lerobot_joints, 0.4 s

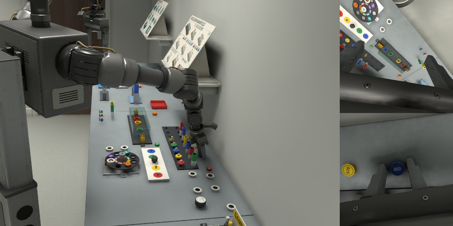R joints 78 20 -123 58 -46 -7 -19, 662 -308 20, 27 -13 -96, -45 -89 0, 37. L joints 138 12 -85 125 -69 45 -146, 313 52 503, 0 0 -100, 0 100 0, 110. Torso joints 885. Base. Camera -480 -1149 808, 67 63 -39, 70 -71 7
{"right_j1.pos": 78.4, "right_j2.pos": 20.2, "right_j3.pos": -123.2, "right_j4.pos": 57.6, "right_j5.pos": -46.5, "right_j6.pos": -7.0, "right_j7.pos": -19.4, "right_grip.pos": 33, "left_j1.pos": 137.9, "left_j2.pos": 11.9, "left_j3.pos": -85.5, "left_j4.pos": 125.0, "left_j5.pos": -69.3, "left_j6.pos": 45.5, "left_j7.pos": -146.2, "left_grip.pos": 100, "t1.pos": 884.9, "forward.pos": 0.0, "left.pos": 0.0, "turn_left.pos": 0.0}

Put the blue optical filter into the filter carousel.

{"right_j1.pos": 78.4, "right_j2.pos": 20.1, "right_j3.pos": -123.2, "right_j4.pos": 57.4, "right_j5.pos": -46.4, "right_j6.pos": -7.0, "right_j7.pos": -19.5, "right_grip.pos": 19, "left_j1.pos": 137.9, "left_j2.pos": 11.9, "left_j3.pos": -85.5, "left_j4.pos": 124.9, "left_j5.pos": -69.3, "left_j6.pos": 45.5, "left_j7.pos": -146.3, "left_grip.pos": 100, "t1.pos": 884.9, "forward.pos": 0.1, "left.pos": 0.0, "turn_left.pos": 0.0}
